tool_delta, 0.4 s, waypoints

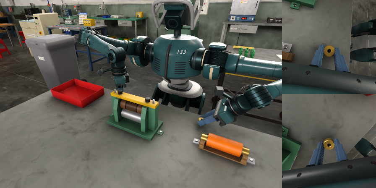R -109 414 705, 0 100 0, -25 0 97, 27. L 236 421 516, -60 72 35, 51 0 86, 26. Base. Camera 1294, -1 50 87, 100 2 0

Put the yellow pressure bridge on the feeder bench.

R500500502500500500515 L499500501500500500515 B500500500
